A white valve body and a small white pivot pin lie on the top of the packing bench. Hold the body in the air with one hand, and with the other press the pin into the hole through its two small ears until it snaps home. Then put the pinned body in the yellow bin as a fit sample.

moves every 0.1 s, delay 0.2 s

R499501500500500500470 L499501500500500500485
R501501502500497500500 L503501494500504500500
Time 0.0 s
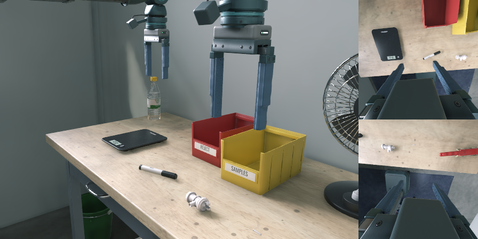C515 R523535372500600500563500422080e498473366 L483535503500600500562500422080e462473489

R504501505500492500500 L510501486500509500500
R508501510500484500500 L519501473500518499500
R511501515500476500500 L526501460499526499500
R513501519500471500500 L530501450499532498500
R514501521500469500500 L531501445499534498500
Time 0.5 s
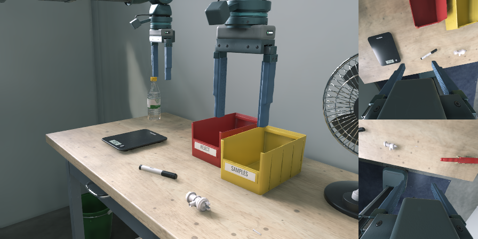C515 R526535375500600500575500434064e500473368 L489535496501600500547500411066e465473484

R514501522500468500500 L530501442499535498500
R513501522500467500500 L528501440499535498500
R513501522501467500500 L525501439500535498500
R513501523501468500500 L522501439500536498500
R512501524500468499500 L519501438499536498500
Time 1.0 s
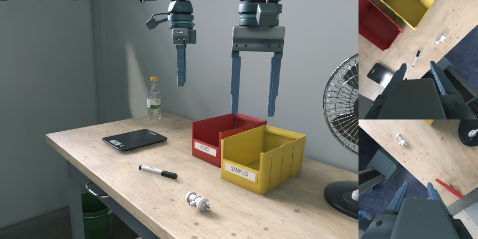C515 R534535387500600500600500491050e510473379 L505535462503600498479499402065e479473456

R512501524500468499500 L517501437499535498500
R510501523500470500500 L514501440499533498500
R509501521500472500500 L511501445499530498500
R507501517500478500500 L508501456499524498500
R505501512500485500500 L504501469499517499500
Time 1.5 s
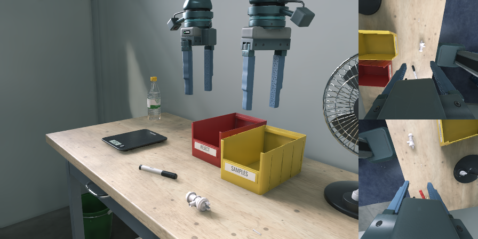C515 R540535400500600500589500545050e517473390 L514535431504600495426499432065e486473430

R502501506500492500500 L502501483500509499500
L500501494
R499501500501499500500 L499501499
R499501500 L499501500499500500500
hold
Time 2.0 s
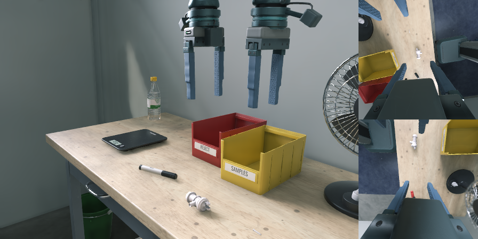C515 R542535403500600500581500558050e519473393 L515535422504600494416500445065e487473423

hold
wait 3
R498501500
hold
hold
hold
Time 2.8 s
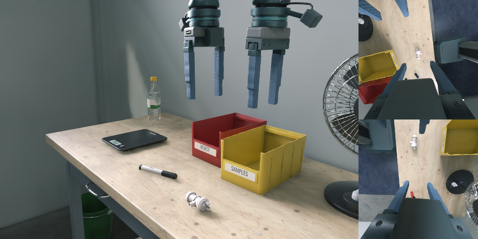C515 R542535403500600500581500558050e518473393 L515535422504600494416500445065e487473424

hold
R499504500 L499504500
R499509500e500508501 L499509500e500508500
R499514500e500513501 L499514500e500513500
R499519500e500518500 L499519500e500518500
R499523500e500521500 L499523500e501521499
R500528500e500523500 L499528500e501523499
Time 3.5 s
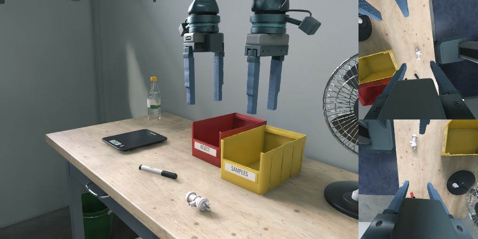C515 R542540403500600500581500558050e518478393 L515540422504600494416500445065e487478424

R500531500e500523500 L499531500e501523499
R499530499e500523500 L499530500e501523499
R499530499e499523500 L499530500e501523499
R499530500e500523501 L500530500e501523499
R499531500e500523501 L500531500e501523499
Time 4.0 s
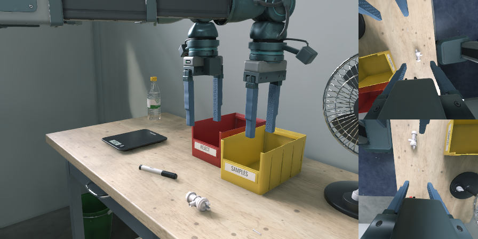C515 R542551403500600500581500558050e518488393 L515551422504600494416500445065e487488423

R499531500e500523501 L499531500e500523499
R499530500e500523501 L499530500e500523499
R499530500e500523501 L499530500e500523499
R499530500e500523501 L499530500e500523499
R499530500e500523501 L499530500e500523499
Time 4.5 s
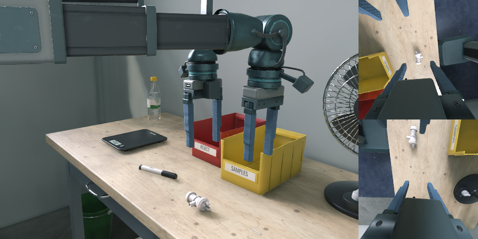C515 R542565403500600500581500558050e518503393 L515565422504600494416500445065e488503423

R499530500e500523501 L499531500e501523499
R500530500e500523501 L499530500e501523499
R500530500e500523500 L499530500e500523499
R499531500e500523500 L500531500e501523499
R499530500e499523500 L500531500e501523499
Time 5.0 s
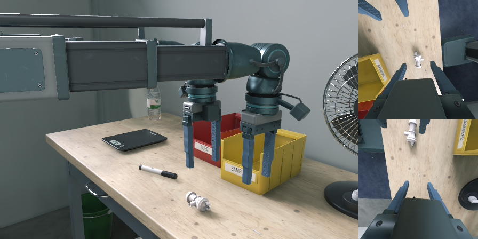C515 R542576403500600500581500558050e518513393 L515576422504600494416500445065e487513423

R499530500e500523500 L499530500e500523499
R499530500e500523500 L499530500e500523499
R499527500e500523500 L499527500e500523500
R499523500e500522500 L499523500e500522500
R500516500e500515500 L499516500e500515500
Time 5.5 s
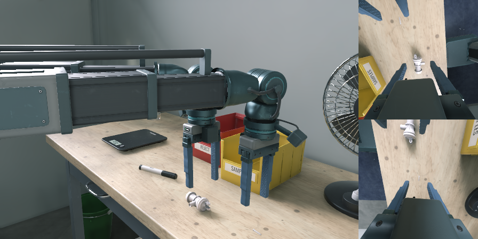C515 R542589403500600500581500558050e518525393 L515589422504600494416500445065e487525423

Re500507500 Le500507500
R499502499 L499502500
hold
R499501500
hold
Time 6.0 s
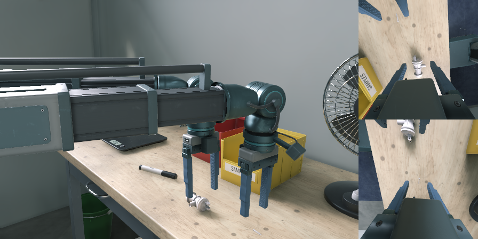C515 R542594403500600500581500558050e518532393 L515594422504600494416500445065e487532424

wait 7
L499501499
hold
hold
hold
R499503500 L499504500
R499511500e500510501 L499511500e500510500
R500519500e500518501 L500519500e501518500
R500524500e500522501 L500524500e501522499
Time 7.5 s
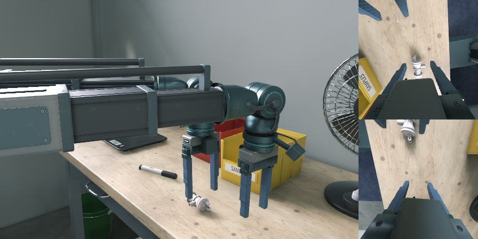C515 R541595403500600500581500558050e518532393 L515595422504600494416500445065e487532424

R500524500e500523500 L499524500e500523500
R499518500e500518500 L499519500e500518500
R499509500
hold
hold
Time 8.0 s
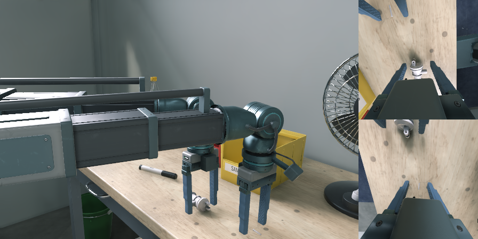C515 R542605403500600500581500558050e518543393 L515605422504600494416500445065e487543424

L500501503500501500500
L500502506501502500460
L500502505501502500460
L500501501500501500460
L499501500500500500460
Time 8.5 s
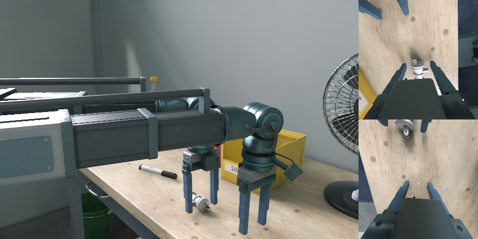C515 R542605403500600500581500558050e518542393 L515605423504600494415500447062e488542424

L499501500500500500460
L499501500500500500490
L500501500500500500490
L500501500500500500490
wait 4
R499499499 L499499500
R499492499e500491500 L499492500e499491500
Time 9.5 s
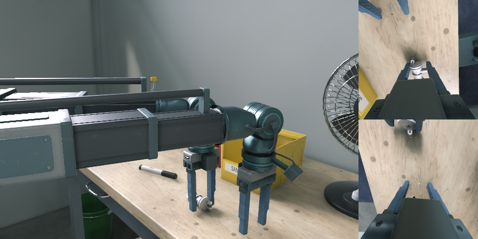C515 R542605403500600500581500558050e518542393 L516605423503600494415500447043e488542425

R499484500e500483501 L499484500e499483500
R500480500e500479501 L499480500e499479500
R500482500e500481501 L499482500e499481500
R499489500e500489501 L499489500e499489500
R499497500
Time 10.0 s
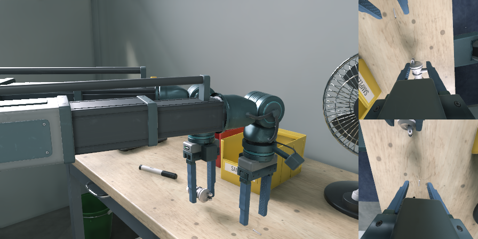C515 R542598403500600500581500558050e518537393 L515598423503600494415500447043e488537425

hold
L500502500
hold
hold
R499504500e500503501 L499504500e499503500
R499511500e500510501 L499511500e499510500
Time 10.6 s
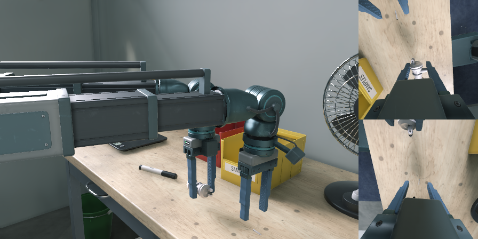C515 R542596403500600500581500558050e518534393 L516596423503600494415500447043e488534425

R499519500e500518501 L499519500e499518500
R500523500e500522501 L499523500e499522500
R500520500e500519501 L499520500e499519500
R499511500e500511501 L500511500e500511500
hold
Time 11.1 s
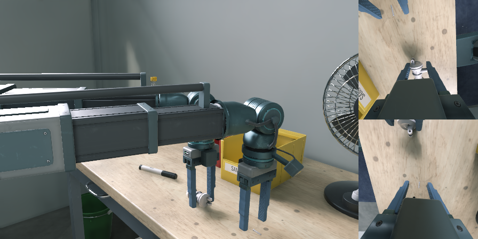C515 R542604403500600500581500558050e518542393 L515604423503600494415500447043e488542425

hold
R500501500
L499501499
L499501499500500500519
L499501500
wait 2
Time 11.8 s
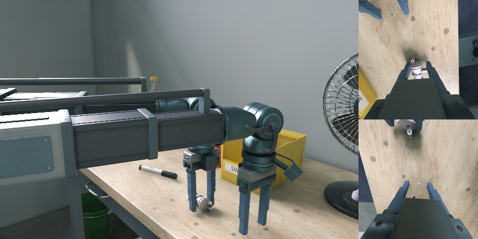C515 R542605403500600500581500558050e518543393 L515605423503600494415500447043e488543425

hold
hold
hold
L501501500500497499500
L503501500500493499500
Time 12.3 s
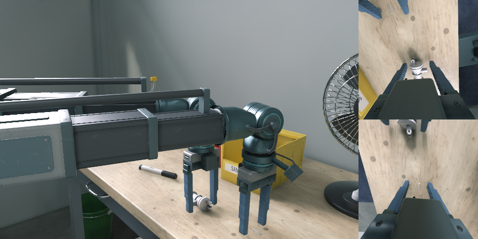C515 R542605403500600500581500558050e518543393 L515605423503600494415500447062e488543425

L503501500499494500500
L502501500499497500500
L500501500500499500500
hold
L499501500500500500460
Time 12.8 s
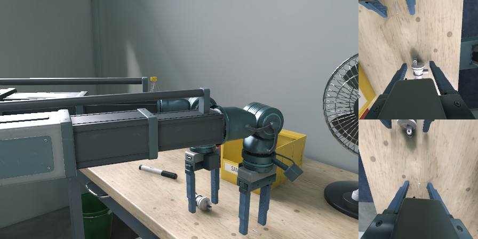C515 R542605403500600500581500558050e518543393 L517605423504600494419500441062e489543425

L499501500500500500460
L499501500500500500460
hold
L499501500500500500460
L500501500500500500460
L500501500500500500490
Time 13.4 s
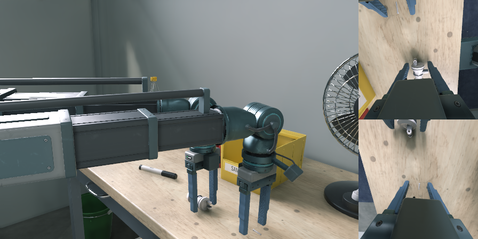C515 R542605403500600500581500558050e518543393 L517605423504600494419500441043e488543425

L499501500500500500490
L499501500500500500490
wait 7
R499500500 L499500500
R499495500e500494501 L499495500e499494500
R499487500e500486501 L499487500e499486500
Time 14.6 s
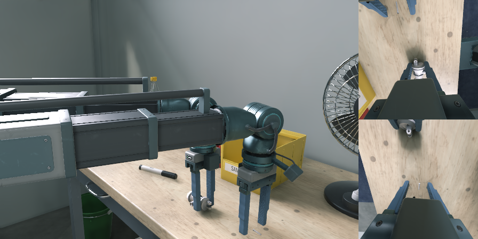C515 R542605403500600500581500558050e518543393 L517605423504600494419500441032e489543425

R499480500e500480501 L499480500e499480500
R499480500e500479500 L499480500e499479500
R500486500e500486500 L500486500e499486500
hold
hold
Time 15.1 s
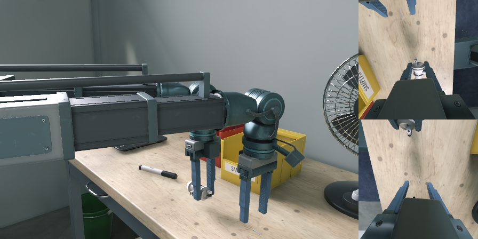C515 R541597403500600500581500558050e518535393 L517596423504600494419500441032e489535425

hold
hold
R499501500500500500470 L498500496495502499500
L498498492488503497500
L498493487480505495500
R499501501 L499486483474506493500
